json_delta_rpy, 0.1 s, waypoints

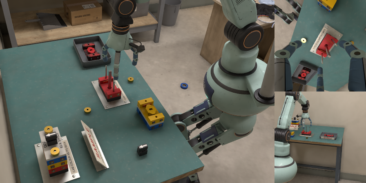R 475 150 131, 0 0 -100, 93 37 0, 113, tips 0 -65 149, 57 32 149, -55 31 149. Camera 505 1014 796, -9 -73 -68, -100 5 9

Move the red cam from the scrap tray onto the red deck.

{"arm": {"position": {"x": 0.0, "y": 0.0, "z": -0.1}, "rotation": {"roll": 0.2, "pitch": -0.5, "yaw": 0.0}, "grip": 0.42, "thumb": {"thumb_x": 0.0, "thumb_y": 17.0, "thumb_z": -0.6}, "index": {"index_x": -28.5, "index_y": -16.6, "index_z": 0.5}, "middle": {"middle_x": 27.9, "middle_y": -16.1, "middle_z": 0.5}}}
